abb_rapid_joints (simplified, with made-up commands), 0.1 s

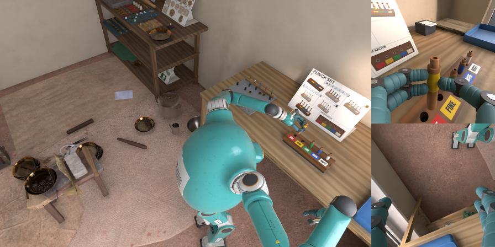R joints 121 120 -97 132 -71 93 124, 277 -403 238, 0 0 -100, 0 100 0, 126, tips 0 -75 146, 12 74 147, -12 74 147. L joints 36 58 -28 122 -152 46 -51, 564 179 158, 83 -39 -40, -43 -90 -1, 11, tips 0 15 130, 12 -14 131, -12 -14 131. Torso joints 470. Base. Camera -319 -656 1306, 13 65 -75, 98 -19 0
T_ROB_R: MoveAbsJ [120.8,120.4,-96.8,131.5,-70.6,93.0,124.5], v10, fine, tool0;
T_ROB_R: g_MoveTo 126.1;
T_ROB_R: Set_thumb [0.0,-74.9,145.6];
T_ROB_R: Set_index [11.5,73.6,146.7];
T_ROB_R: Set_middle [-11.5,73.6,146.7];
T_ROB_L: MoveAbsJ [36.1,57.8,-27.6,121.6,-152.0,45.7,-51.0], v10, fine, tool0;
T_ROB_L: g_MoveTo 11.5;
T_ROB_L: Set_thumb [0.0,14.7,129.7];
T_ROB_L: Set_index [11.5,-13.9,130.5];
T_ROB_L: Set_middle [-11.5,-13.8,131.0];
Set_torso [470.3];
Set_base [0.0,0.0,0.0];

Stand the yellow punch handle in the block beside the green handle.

T_ROB_R: MoveAbsJ [120.6,120.3,-97.0,131.5,-70.8,92.8,124.5], v10, fine, tool0;
T_ROB_L: MoveAbsJ [31.1,48.8,-25.7,118.7,-163.2,38.1,-52.7], v400, fine, tool0;
T_ROB_L: g_MoveTo 0.0;
T_ROB_L: Set_thumb [0.0,2.7,121.7];
T_ROB_L: Set_index [11.5,-8.9,129.5];
T_ROB_L: Set_middle [-11.5,0.2,122.1];
Set_torso [471.2];
Set_base [0.0,-0.2,0.0];
